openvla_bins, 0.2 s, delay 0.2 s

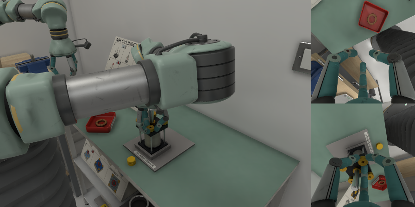R -16 76 733, 2 87 50, -99 -6 15, 20, tips 0 -18 146, 16 6 146, -14 13 146. L -338 -107 890, 2 87 50, 70 34 -63, 34, tips 0 25 146, 21 -13 147, -22 -13 147. Base. Camera 566, -3 -86 -50

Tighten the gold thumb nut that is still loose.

128 126 127 128 128 128 48 128 126 128 130 129 128 126 129 128 128 128 128 128 128 128 61 128 128 128 128 128 128 128 128 128 128 128 128
